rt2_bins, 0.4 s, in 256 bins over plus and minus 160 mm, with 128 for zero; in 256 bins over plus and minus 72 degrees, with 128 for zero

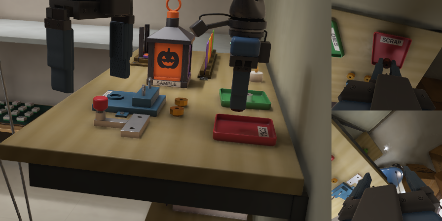R 570 -79 157, 0 0 -100, 0 -100 0, 94. L 632 251 63, -1 0 -100, 42 -91 0, 23. Camera 933 -463 280, -52 80 -31, 83 56 5

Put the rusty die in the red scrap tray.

0 128 128 128 128 128 128 0 129 128 119 128 128 128 220
